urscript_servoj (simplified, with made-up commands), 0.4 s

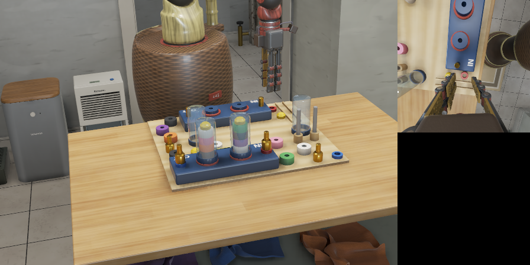R joints 2 9 33 104 -3 34 106, 506 -42 109, 1 -1 -100, -96 28 -1, 42. Torso joints 287. Base. Camera 1724 -1244 769, -72 54 -44, 62 78 -6
servoj([0.0373, 0.1543, 0.5698, 1.8167, -0.0520, 0.5987, 1.8559])
rq_move(175)
set_torso([0.287])
set_base([0.000, 0.000, 0.0000])

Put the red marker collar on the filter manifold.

servoj([0.0173, 0.2175, 0.6015, 1.7970, -0.0476, 0.5249, 2.0305])
set_torso([0.291])
set_base([0.000, 0.000, 0.0001])
